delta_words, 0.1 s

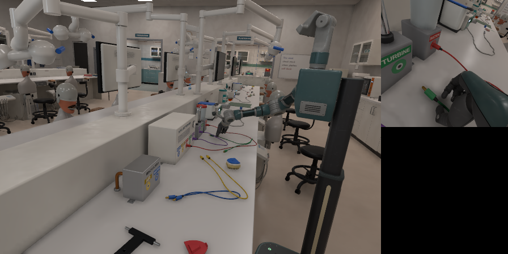R 226 516 1634, -29 95 5, 15 0 99, 9, tips 18 28 118, 17 60 120, 7 44 70, -10 42 61, -22 41 56. Base. Camera 1385, 2 27 96, 100 -6 0

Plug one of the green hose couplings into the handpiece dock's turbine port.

R right 3 down 6 near 2 tipright 1 open 53t497464506i498542505m500499504r499500503l501498503 B500500501
